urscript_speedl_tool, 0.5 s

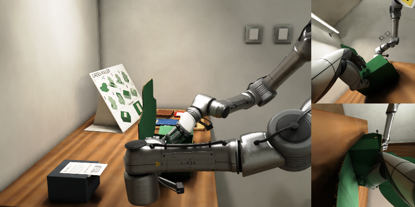R 39 438 1215, -75 66 -1, -8 -10 -99, 0, tips 17 41 133, 25 54 134, 5 55 136, -11 56 131. L 9 385 949, 9 57 81, -7 82 -57, 38, tips 14 -24 134, 25 -77 135, 6 -78 135, -12 -78 131. Base. Camera 463, 0 22 98, 100 1 0

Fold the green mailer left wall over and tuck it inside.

speedl(in_tool([0.000, 0.000, 0.000, 0.00, 0.00, 0.00]), a=5) # right
rq_move(255) # right
set_thumb([0.000, 0.000, 0.000]) # right
set_index([0.000, 0.000, 0.000]) # right
set_middle([0.000, 0.000, 0.000]) # right
set_ring([0.000, 0.000, 0.000]) # right
speedl(in_tool([0.002, -0.032, 0.041, -0.05, 0.00, 0.00]), a=5) # left
rq_move(162) # left
set_thumb([0.000, 0.000, 0.000]) # left
set_index([0.000, 0.000, 0.000]) # left
set_middle([0.000, 0.000, 0.000]) # left
set_ring([0.000, 0.000, 0.000]) # left
set_base([0.000, 0.000, 0.000])
